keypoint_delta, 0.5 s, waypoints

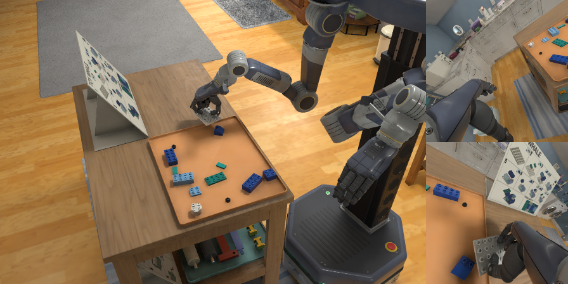R -63 870 1157, 1 100 -1, -98 1 20, 15, tips 17 25 107, 17 67 108, 6 44 64, -10 43 57, -22 42 52. L 317 740 673, 0 100 0, 85 0 53, 96, tips 15 12 123, 21 -106 124, 4 -106 125, -13 -107 122, -28 -104 102. Camera 920, -3 65 76, 100 5 0

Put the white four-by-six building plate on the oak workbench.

R452528579482501506512500500t500505497i502493497m500500499r500500500l500500500 L499500501502500499502500498t500500500
